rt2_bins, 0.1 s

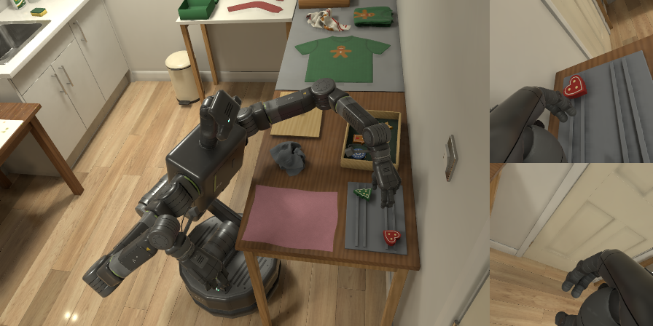R 388 -390 189, 0 0 -100, 100 8 0, 25, tips 15 26 125, 24 67 126, 6 67 125, -10 40 66, -21 39 59. L 658 191 82, -1 1 -100, -73 69 1, 69, tips 15 -5 125, 24 -88 125, 6 -88 125, -10 -41 66, -21 -39 60. Base. Camera 889 -725 1232, -47 52 -72, 82 55 -14

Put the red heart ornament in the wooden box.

0 128 128 128 128 128 128 187 128 128 128 128 128 128 128 128 128 128 128 128 128 128 128 140 113 128 129 128 121 73 128 128 128 128 128 128 128 128 128 128 128 128 128 128 128 128 128 128
